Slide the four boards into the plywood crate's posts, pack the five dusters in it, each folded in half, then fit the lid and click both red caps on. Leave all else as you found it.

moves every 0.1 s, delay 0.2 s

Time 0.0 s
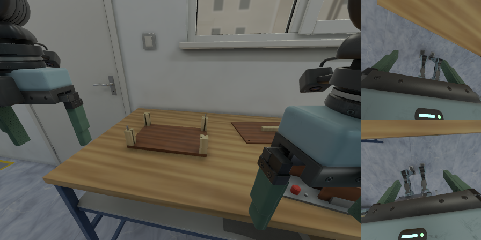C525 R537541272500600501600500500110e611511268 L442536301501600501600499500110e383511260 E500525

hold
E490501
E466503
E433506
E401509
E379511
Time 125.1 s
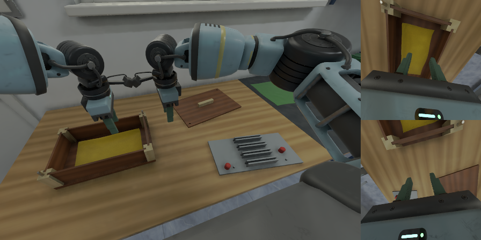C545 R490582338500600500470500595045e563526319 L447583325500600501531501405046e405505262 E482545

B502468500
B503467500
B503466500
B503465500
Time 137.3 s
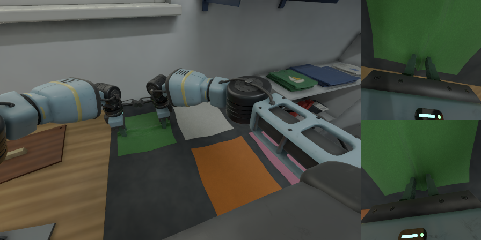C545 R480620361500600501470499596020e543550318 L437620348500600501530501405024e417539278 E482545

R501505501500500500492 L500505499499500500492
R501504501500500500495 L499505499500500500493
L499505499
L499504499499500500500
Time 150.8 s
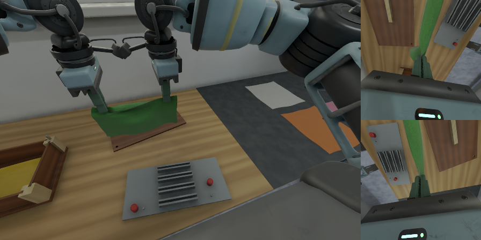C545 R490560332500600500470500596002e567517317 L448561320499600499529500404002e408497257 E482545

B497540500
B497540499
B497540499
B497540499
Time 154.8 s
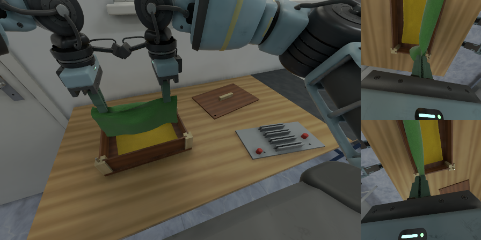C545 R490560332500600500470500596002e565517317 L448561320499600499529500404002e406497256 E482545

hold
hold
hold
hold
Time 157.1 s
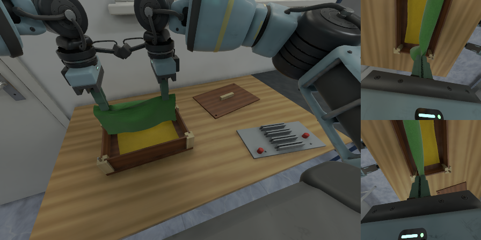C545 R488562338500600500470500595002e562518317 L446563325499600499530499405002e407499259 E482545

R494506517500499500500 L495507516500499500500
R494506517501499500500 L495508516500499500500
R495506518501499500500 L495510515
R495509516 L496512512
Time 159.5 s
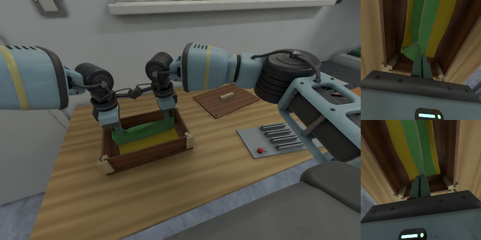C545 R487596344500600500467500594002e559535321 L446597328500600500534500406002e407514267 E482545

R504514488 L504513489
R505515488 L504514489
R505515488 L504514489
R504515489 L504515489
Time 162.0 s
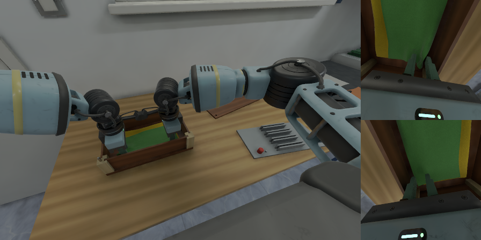C545 R491607331500600500467500594024e567539321 L450607316500600500534500406024e405514266 E482545

R499469504500501500500 L497469507
R498471508500501500508 L494471510500501500517
R496475510499501500500 L493475512500501500500
R497480510499501500505 L494479512500501500504
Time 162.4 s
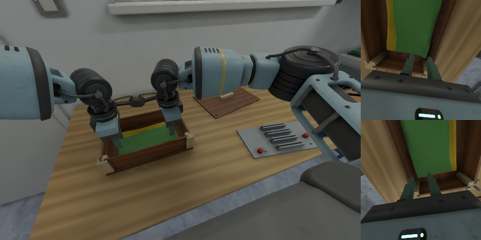C545 R491593332500600500467500594033e567533320 L450593317500600500533500406033e404508263 E482545

R497484508500501500500 L495484510500501500500
R498489506 L497489507
R499495503 L498495503
hold
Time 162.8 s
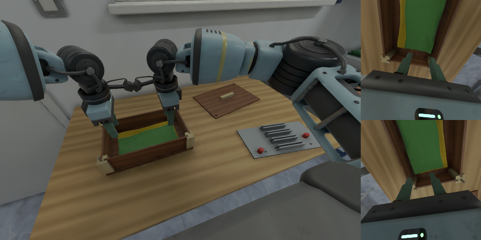C545 R490584336500600500469500595045e565529320 L447584322500600500531500405045e404506262 E482545

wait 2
L500500500
B500499500
B500498500
B500496500
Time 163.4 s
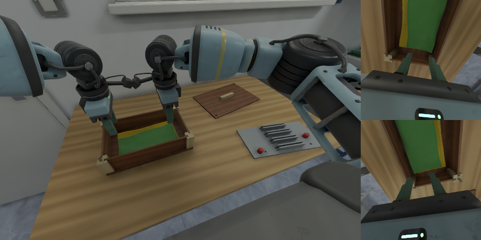C545 R489583337500600500469500595045e565528320 L447582323500600500531500405045e404506262 E482545

B499495500
B499494500
B500493500
B500492500
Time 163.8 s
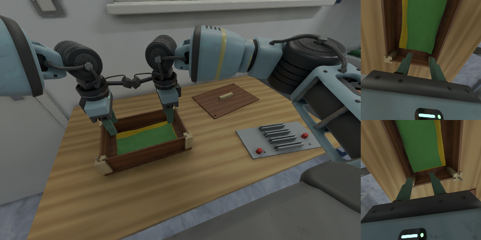C545 R489583337500600500469500595045e564528320 L447582323500600500531500405045e404506261 E482545

B499491500
B499490500
B499489500
B499488500
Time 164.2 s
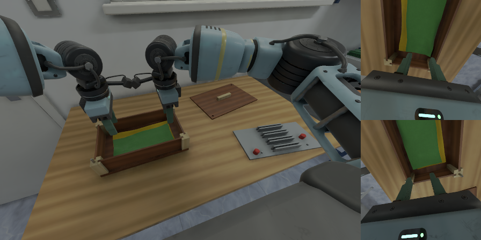C545 R489583337500600500469500595045e564528319 L447582323500600500531500405045e404506261 E482545

B499487500
B499485500
B499484500
B498483500
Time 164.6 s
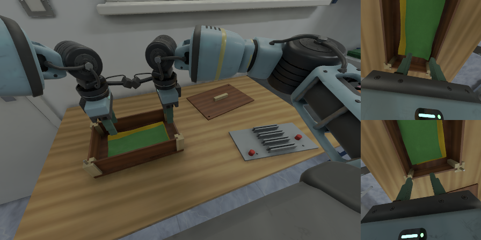C545 R489583337500600500469500595045e564528319 L447582323500600500531500405045e403506261 E482545

B498482500
B499481500
B499480500
B498480500
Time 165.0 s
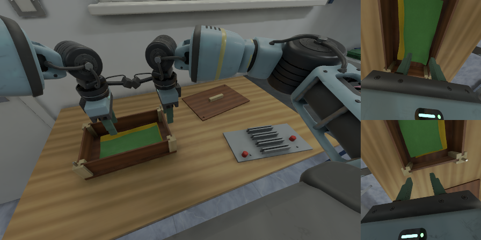C545 R489583337500600500469500595045e564528320 L447582323500600500531500405045e403506261 E482545

B498478500
B498477499
B498476499
B498475500
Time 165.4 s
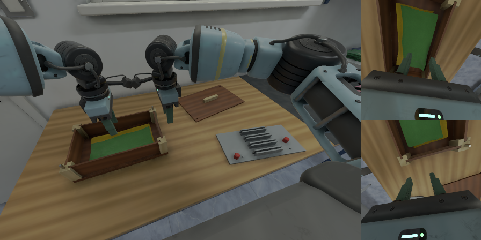C545 R489583337500600500469500595045e564528320 L447582323500600500531500405045e403506261 E482545

B498475500
B498474500
B498473500
B498472500
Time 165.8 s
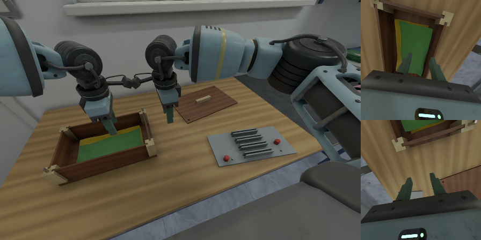C545 R489583337500600500469500595045e563528319 L447582323500600500531500405045e403506261 E482545

B498471500
B497470500
B497469500
B497468500
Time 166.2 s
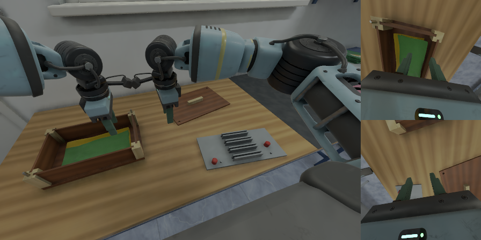C545 R489583337500600500469500595045e563528319 L447582323500600500531500405045e403506261 E482545

B498468500
B498467500
B497467500
B497466500
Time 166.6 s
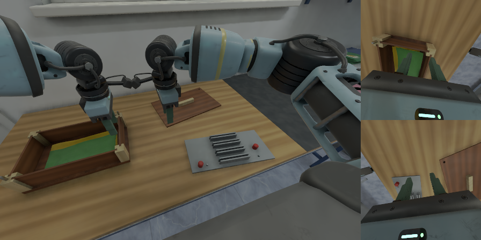C545 R489583337500600500469500595045e563528319 L447582323500600500531500405045e402506261 E482545

B497465499
B497465499
B497464500
B497463500
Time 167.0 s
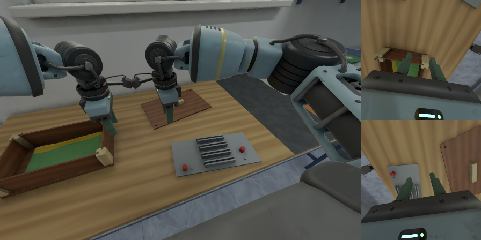C545 R489583337500600500469500595045e563528319 L447582323500600500531500405045e402506261 E482545

B497463500
B497463500
B497462500
B497461500
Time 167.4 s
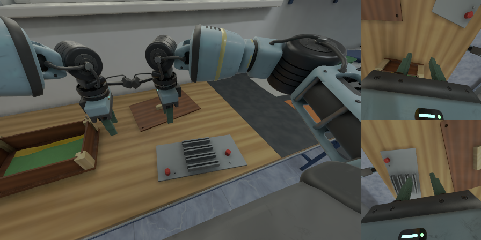C545 R489583337500600500469500595045e563528319 L447582323500600500531500405045e402506261 E482545

B497461500
B497461500
B497461500
B497460500
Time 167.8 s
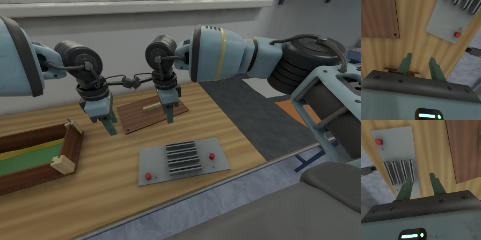C545 R489583337500600500469500595045e562528319 L447582323500600500531500405045e402506261 E482545

B497460499
B497460499
B496459500
B496459500
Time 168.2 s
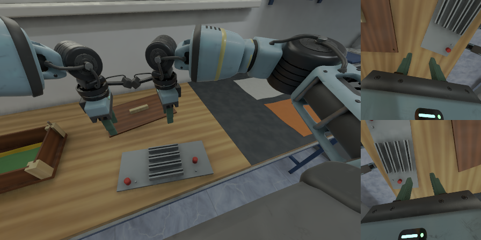C545 R489583337500600500469500595045e563528319 L447582323500600500531500405045e402506261 E482545

B497459500
B497459500
B497459500
B497459500
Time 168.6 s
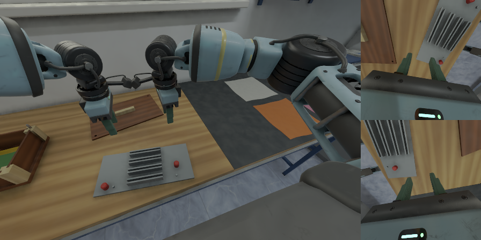C545 R489583337500600500469500595045e562528319 L447582323500600500531500405045e402506261 E482545

B497459500
B496459500
B496459500
B497459500
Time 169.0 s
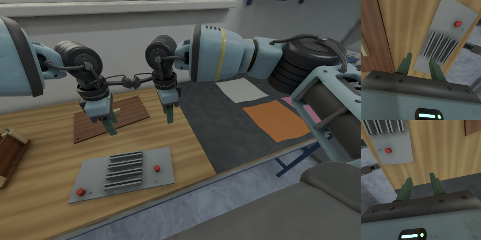C545 R489583337500600500469500595045e563528319 L447582323500600500531500405045e402506261 E482545

B497459499
B497459499
B497459500
B496460500
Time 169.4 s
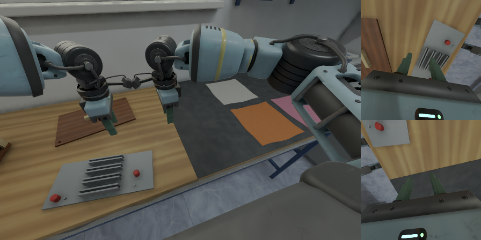C545 R489583337500600500469500595045e563528319 L447582323500600500531500405045e402506261 E482545

B496460500
B497460500
B497460500
B497461500
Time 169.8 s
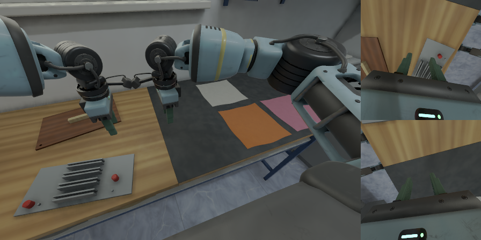C545 R489583337500600500469500595045e563528319 L447582323500600500531500405045e402506261 E482545

B497461500
B497462500
B497462500
B497462500
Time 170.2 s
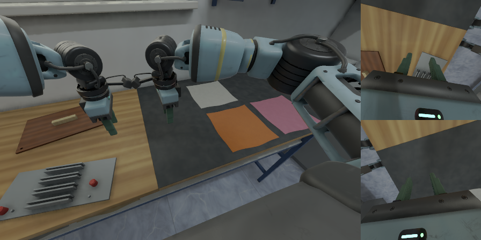C545 R489583337500600500469500595045e563528319 L447582323500600500531500405045e402506261 E482545

B497463499
B497464499
B497463500
B497464500
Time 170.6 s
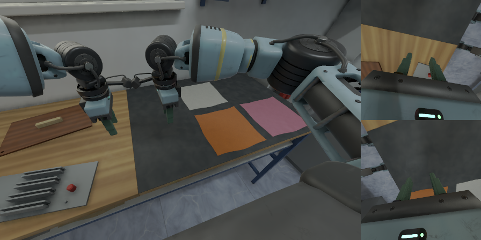C545 R489583337500600500469500595045e563528319 L447582323500600500531500405045e402506261 E482545

B497465500
B497466500
B497466500
B497467500
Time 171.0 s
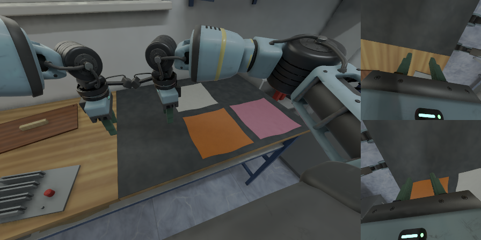C545 R489583337500600500469500595045e563528319 L447582323500600500531500405045e402506261 E482545

B498468500
B498469500
B498469500
B497470500
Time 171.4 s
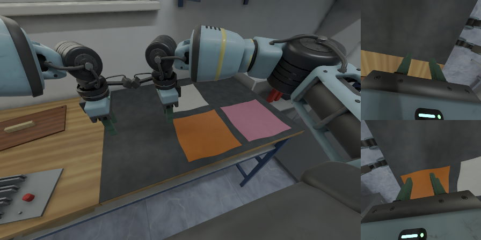C545 R489583337500600500469500595045e563528319 L447582323500600500531500405045e402506261 E482545

B497471500
B498471500
B498472500
B498473499
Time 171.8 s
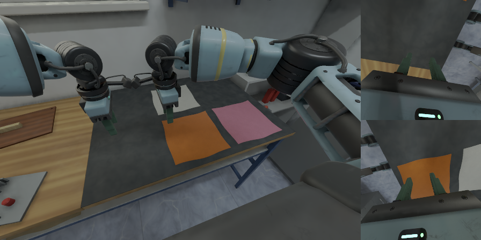C545 R489583337500600500469500595045e563528319 L447582323500600500531500405045e403506261 E482545

B498474499
B498475500
B498476500
B498477500
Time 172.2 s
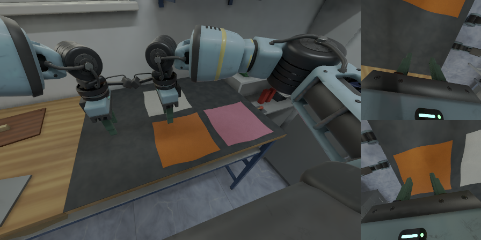C545 R489583337500600500469500595045e563528319 L447582323500600500531500405045e403506261 E482545

B498478500
B498479500
B498480500
B499481500
